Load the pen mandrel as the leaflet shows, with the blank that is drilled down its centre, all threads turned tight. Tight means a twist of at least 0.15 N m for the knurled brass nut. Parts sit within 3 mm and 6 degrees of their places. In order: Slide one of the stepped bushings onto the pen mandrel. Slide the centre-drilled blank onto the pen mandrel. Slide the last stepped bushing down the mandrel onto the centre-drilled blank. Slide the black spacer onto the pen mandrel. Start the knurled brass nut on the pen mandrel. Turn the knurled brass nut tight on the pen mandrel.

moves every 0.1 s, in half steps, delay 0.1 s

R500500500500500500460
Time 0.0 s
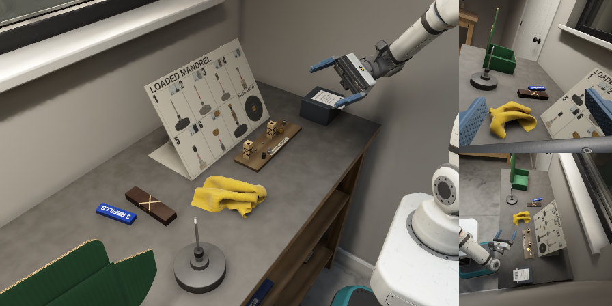C539 R560619464413507452454456577110e624549428

R493510504499502493460
R484526509498504478460
R472544516498508463460
R461560522497512450460
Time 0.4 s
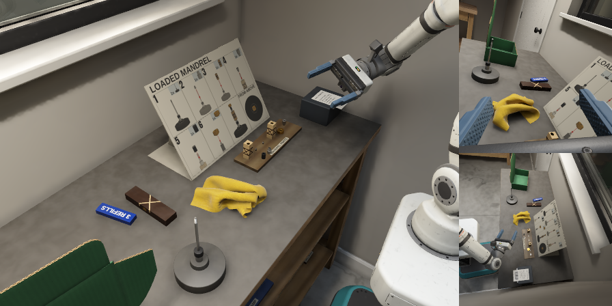C539 R557623465413516454451463579092e623549428

R458572525495518444460
R457576526496522443461
R459576526499526443500
R462576527501530445500
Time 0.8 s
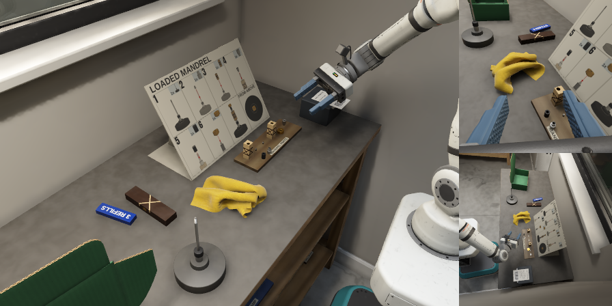C539 R548639471421549464452486587056e619549426

R467576525503532448500
R469574526504534452500
R476560521506530461500
R484544516505524472500
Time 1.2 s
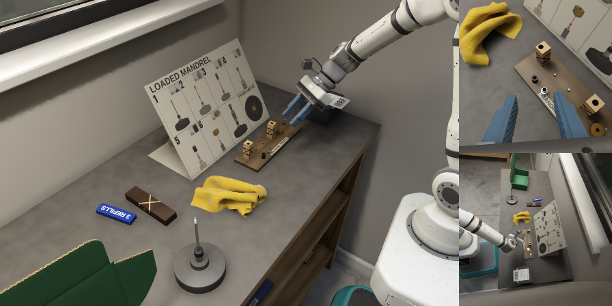C539 R540655476438577482471500596040e613550425

R492526509504516483500
R497510503
R500502500
hold
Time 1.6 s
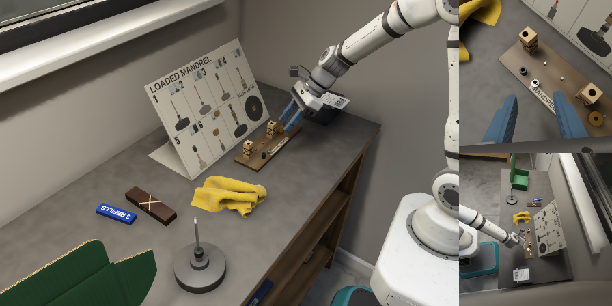C539 R539660478445583489480500598040e610550425

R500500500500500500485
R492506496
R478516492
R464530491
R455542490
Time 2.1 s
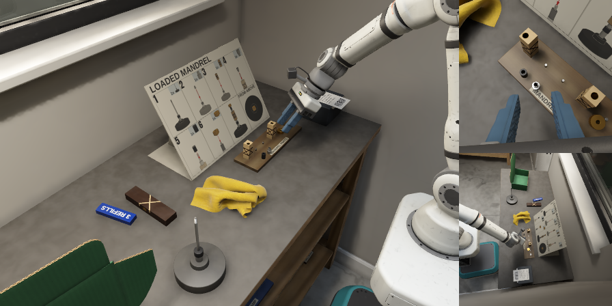C539 R537662477445583489480500598030e608551426

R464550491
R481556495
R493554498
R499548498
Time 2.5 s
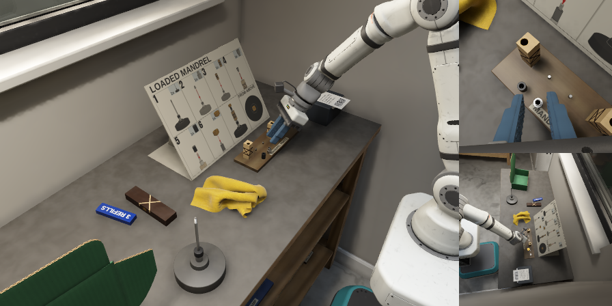C539 R529672475446583489480500598025e600555432

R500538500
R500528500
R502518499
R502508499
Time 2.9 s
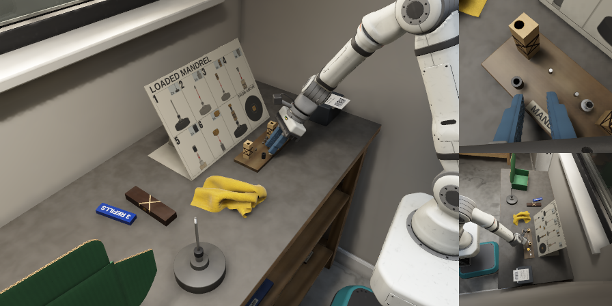C539 R529681475445583489480500598025e596559437

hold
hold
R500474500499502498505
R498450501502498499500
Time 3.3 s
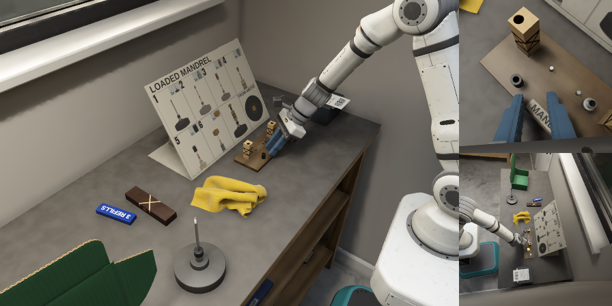C539 R529682475445583489480500598025e596559437

R500438503519478497500
R501442507533456493500
R499458511545438488500
R500476513552426485500
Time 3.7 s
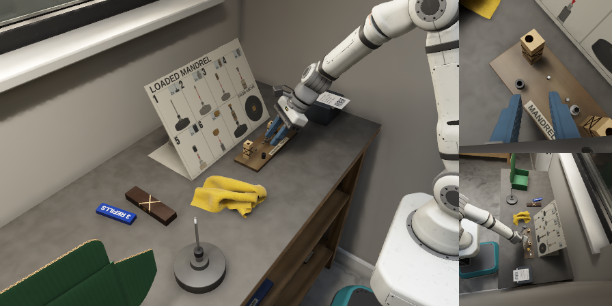C539 R529671476449586492465488593030e601554430

R499488514554420481500
R500492513550418479500
R500494513546416477500
R502498514543414474500
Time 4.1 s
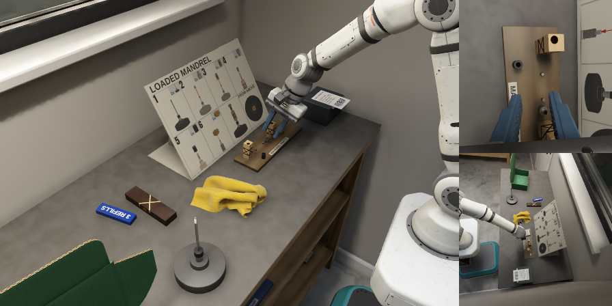C539 R529667479464593502418468547030e600553426

R499498514539414472500
R500500513537414469500
R502500514531414466500
R500500513529414463500
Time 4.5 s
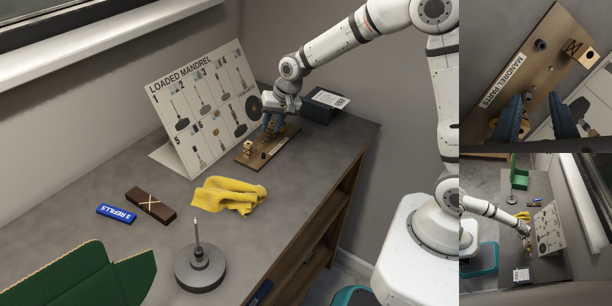C539 R529667482480597513404483478030e596554425

R500500513525412461500
R502502512521412459500
R502502514516414457500
R502500514514414454500
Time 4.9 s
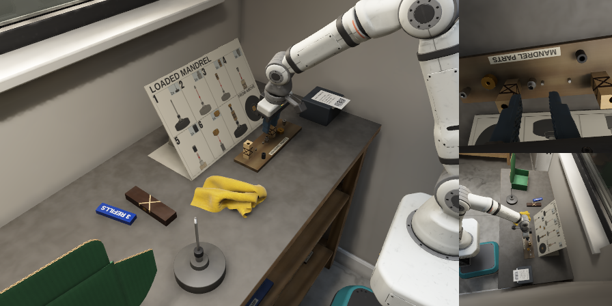C539 R529667484497597523439517422030e591556424

R500500513508414451500
R500500513506416448500
R500500513503418448500
R500498513499418446500
